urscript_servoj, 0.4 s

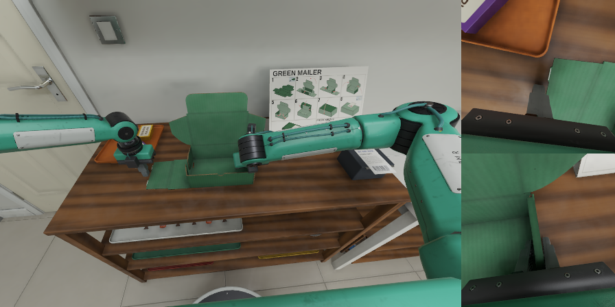R joints 90 32 -105 117 52 -83 89, 575 -117 23, 51 -12 -85, -1 -99 14, 18. L joints 106 48 -122 104 96 -68 50, 574 275 12, 0 0 -100, -3 -100 0, 0. Torso joints 533. Base. Head -5 45. Camera 133 -6 527, 71 -6 -71, -8 -100 0
servoj([1.5707, 0.5654, -1.8298, 2.0412, 0.9009, -1.4569, 1.5530]) # right
rq_move(214) # right
servoj([1.8433, 0.8303, -2.1308, 1.8091, 1.6745, -1.1827, 0.8809]) # left
rq_move(255) # left
set_torso([0.533])
set_base([0.000, 0.000, 0.0000])
set_head([-0.0807, 0.7814])

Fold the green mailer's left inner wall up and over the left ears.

servoj([1.5594, 0.5555, -1.8496, 2.0365, 0.8578, -1.4594, 1.5690]) # right
rq_move(220) # right
servoj([1.8412, 0.8200, -2.1283, 1.8271, 1.6687, -1.1810, 0.9278]) # left
set_torso([0.532])
set_base([0.000, 0.000, 0.0002])
